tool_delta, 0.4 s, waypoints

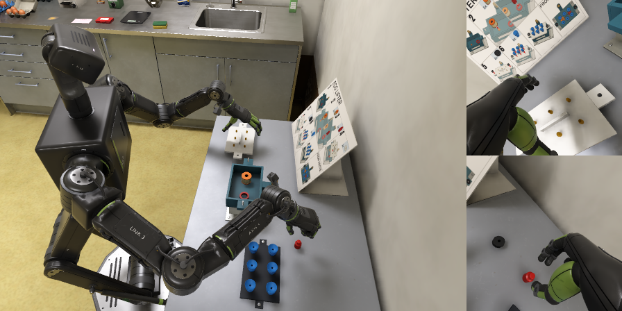R 216 849 528, -1 100 0, 99 1 14, 36, tips 15 21 124, 24 72 125, 7 73 125, -10 40 66, -21 39 59. L 42 866 1022, 0 100 1, -99 0 14, 96, tips 15 29 113, 21 -123 113, 4 -123 115, -13 -124 111, -29 -118 91. Base. Camera 938, 1 70 71, 100 -1 0

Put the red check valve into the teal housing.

R490505518499500500501t500500500i500500500m500500500r500500500l500500500 L500500500500500500500t500500500i500500500m500500500r500501499l500498498 B500500500
